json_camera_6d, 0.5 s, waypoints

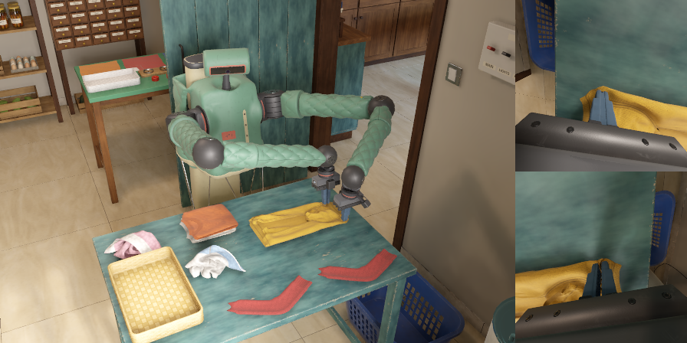R 286 123 2160, 5 89 46, 90 -24 37, 5. L 348 185 2060, -5 79 61, -90 24 -38, 0. Base. Camera 1282, -1 -84 -54
{"right": {"position": [0.286, 0.123, 2.160], "rotation": [-0.441, -0.389, 0.809, 0.896, -0.244, 0.371], "gripper": 0.005}, "left": {"position": [0.348, 0.185, 2.060], "rotation": [0.443, 0.566, -0.696, -0.895, 0.236, -0.377], "gripper": 0.000}, "base": [0.000, 0.000, 0.000]}

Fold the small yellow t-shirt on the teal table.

{"right": {"position": [0.284, 0.125, 2.160], "rotation": [-0.441, -0.390, 0.809, 0.896, -0.243, 0.371], "gripper": 0.006}, "left": {"position": [0.345, 0.188, 2.062], "rotation": [0.442, 0.565, -0.697, -0.896, 0.235, -0.378], "gripper": 0.000}, "base": [0.000, 0.000, 0.000]}
